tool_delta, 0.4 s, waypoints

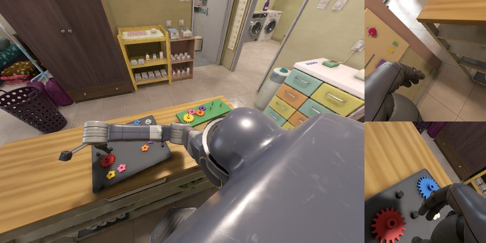R -362 514 292, 0 100 1, -76 0 66, 34, tips 15 22 125, 24 71 125, 6 71 126, -10 41 66, -21 39 59. L -493 543 -198, 0 100 0, 98 0 -18, 96, tips 15 12 123, 21 -106 124, 4 -106 125, -13 -107 122, -28 -104 102. Base. Head -50 48. Camera 1418, 0 74 67, 100 0 0

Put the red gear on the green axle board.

R532504548500501497500t500500500i500500501m500500500r500500499l500500500 L500500500 B500500500
